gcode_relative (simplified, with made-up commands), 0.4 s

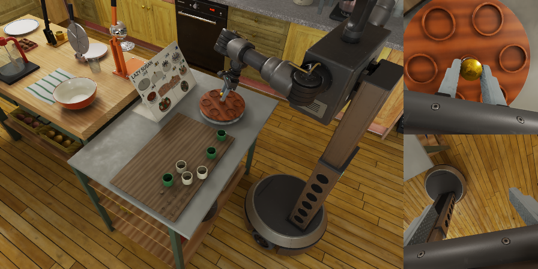R 324 -417 500, 0 0 -100, 0 -100 0, 110. L 542 99 118, 21 27 -94, 80 -60 0, 30. Base. Camera -201 1068 1138, 46 -49 -75, -73 -68 0

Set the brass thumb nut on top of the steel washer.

T2 G91 G1 X-0.6 Y0.1 Z-2.3 A0.0 B0.0 C0.0 S24.3
